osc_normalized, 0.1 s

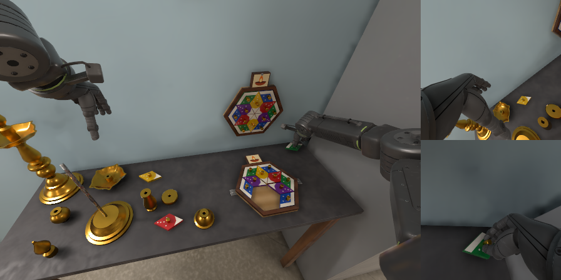R 618 -540 35, 0 -1 -100, 71 -70 0, 6, tips 13 30 104, 20 49 106, 6 49 105, -8 35 51, -18 34 47. L 503 139 342, 0 0 -100, -100 0 0, 81, tips 13 10 103, 18 -89 104, 3 -90 105, -11 -90 102, -24 -88 86. Base. Camera 142 -26 554, 74 -18 -65, -23 -97 0

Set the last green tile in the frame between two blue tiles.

[-0.054, 0.062, 0.060, 0.002, -0.002, 0.151, 1.00, 0.000, 0.000, 0.000, 0.000, 0.000, 0.000, 0.000, 0.000, 0.000, 0.000, 0.000, 0.000, 0.000, 0.000, 0.000, 0.000, 0.000, 0.000, 0.000, 0.000, 0.000, -1.00, 0.000, 0.000, 0.000, 0.000, 0.000, 0.000, 0.000, 0.000, 0.000, 0.000, 0.000, 0.000, 0.000, 0.000, 0.000, 0.000, 0.000, 0.000]
